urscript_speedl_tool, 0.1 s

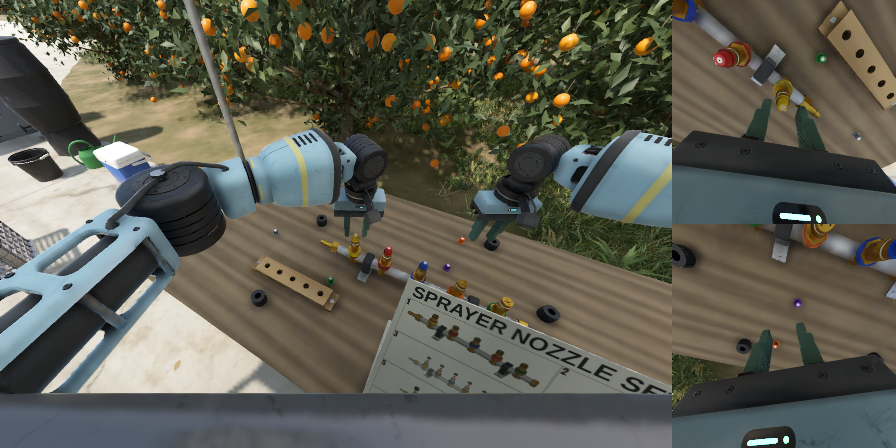R 360 415 361, 0 100 0, -100 0 0, 34. L 51 427 386, -1 100 1, -100 -1 2, 34. Base. Camera 572, 0 72 69, 100 0 0

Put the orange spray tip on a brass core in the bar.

speedl(in_tool([-0.172, -0.081, 0.136, 0.00, 0.00, 0.00]), a=5) # right
rq_move(177) # right
speedl(in_tool([0.023, 0.131, -0.092, 0.00, 0.00, 0.00]), a=5) # left
rq_move(177) # left
set_base([0.000, 0.000, 0.00])
